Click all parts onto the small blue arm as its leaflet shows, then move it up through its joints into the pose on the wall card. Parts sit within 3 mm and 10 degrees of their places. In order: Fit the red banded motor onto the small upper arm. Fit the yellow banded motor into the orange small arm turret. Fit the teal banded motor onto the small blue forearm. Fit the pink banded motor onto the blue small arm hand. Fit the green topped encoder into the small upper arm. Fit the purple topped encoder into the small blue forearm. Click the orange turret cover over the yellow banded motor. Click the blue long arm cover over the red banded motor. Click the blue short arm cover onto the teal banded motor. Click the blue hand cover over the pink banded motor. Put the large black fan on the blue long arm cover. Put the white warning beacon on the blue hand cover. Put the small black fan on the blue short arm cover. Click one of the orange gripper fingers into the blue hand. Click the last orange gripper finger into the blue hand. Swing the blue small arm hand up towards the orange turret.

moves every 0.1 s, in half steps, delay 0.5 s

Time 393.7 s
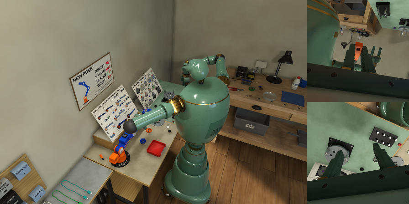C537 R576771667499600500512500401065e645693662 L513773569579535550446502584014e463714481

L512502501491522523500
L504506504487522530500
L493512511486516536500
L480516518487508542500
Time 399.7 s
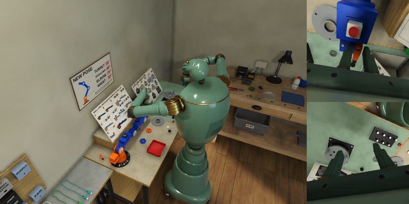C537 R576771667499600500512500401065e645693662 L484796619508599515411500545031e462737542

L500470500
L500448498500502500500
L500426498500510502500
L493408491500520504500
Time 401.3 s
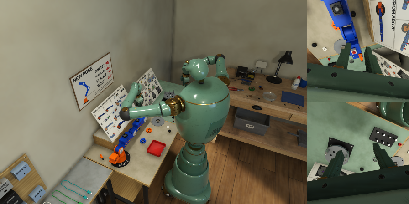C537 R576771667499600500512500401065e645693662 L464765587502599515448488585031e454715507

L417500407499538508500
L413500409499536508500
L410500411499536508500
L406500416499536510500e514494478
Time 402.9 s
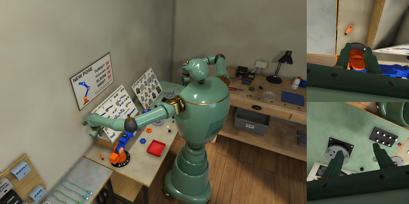C537 R576771667499600500512500401065e645693662 L395781514494599515555491583031e463709480

L502576504499522506500
L502546504498514504500
L502520502
hold
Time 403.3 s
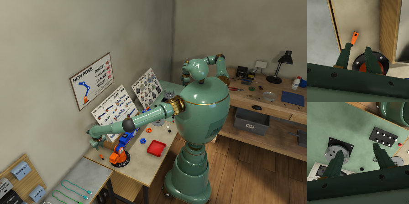C537 R576771667499600500512500401065e645693662 L393807513492599515575497566031e460719489

hold
hold
hold
L500500502
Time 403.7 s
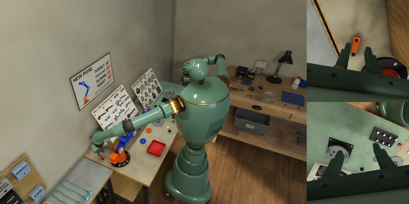C537 R576771667499600500512500401065e645693662 L394818513490598514582500557031e459725494

hold
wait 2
L496512500500498500500
L490524499
L490528501
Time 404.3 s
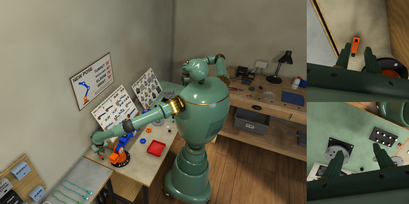C537 R576771667499600500512500401065e645693662 L394819513490598514582500557031e459726494

L494524503
L496522502
L498520502
L498512502
hold
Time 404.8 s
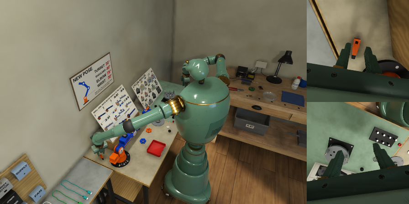C537 R576771667499600500512500401065e645693662 L392822513490598514582500558031e459731499

hold
hold
hold
L500498500500500500469
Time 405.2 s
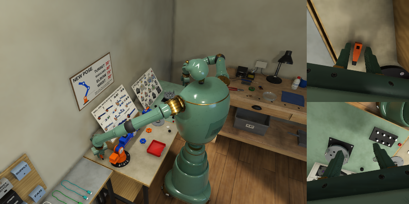C537 R576771667499600500512500401065e645693662 L392827514490599514582500558031e460736505

hold
hold
hold
hold
hold
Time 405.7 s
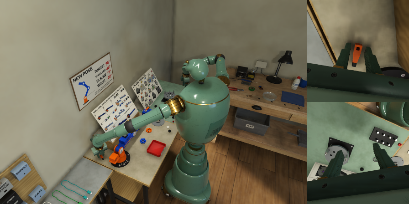C537 R576771667499600500512500401065e645693662 L392827514490598514582500558031e460736505

L500496498
L500482498
L502462500
L502446500500498500500
L504432498500496500500
L502410498500486498500
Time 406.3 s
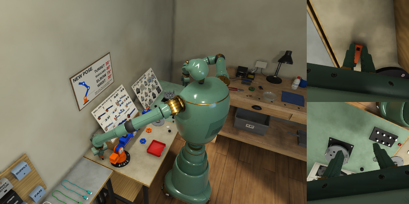C537 R576771667499600500512500401065e645693662 L392827514490599514582500558014e460736504

L502390498499474494500
L502378498499466494500
L502376500497464494500
L502376502497464494500
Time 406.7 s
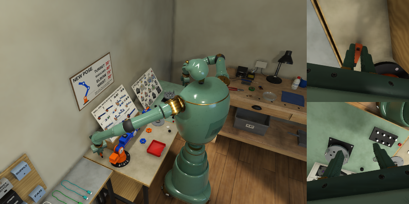C537 R576771667499600500512500401065e645693662 L391816514489598514581501559014e459725495

L509376507498464496500
L529388523498464496500
L553404542498464496500
L575436560498464496500
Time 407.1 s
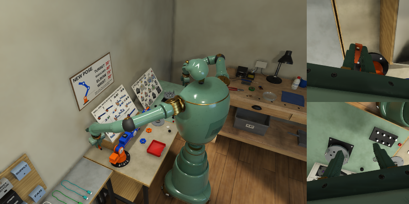C537 R576771667499600500512500401065e645693662 L392791514489599511565499576014e461712484

L590468570500464496500
L599488576499464494500e503502492
L601498577499464494500e494506505
L601500579498464496500e488506515
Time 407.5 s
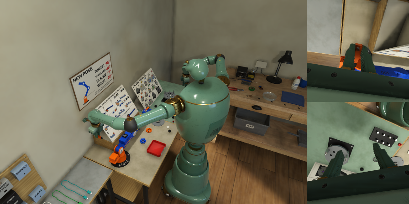C537 R576771667499600500512500401065e645693662 L398767518489599506543499590014e465706477

L601500579498464496500e483506524
L599500579498464498500
L598500582498464498500
L596500586500464498500
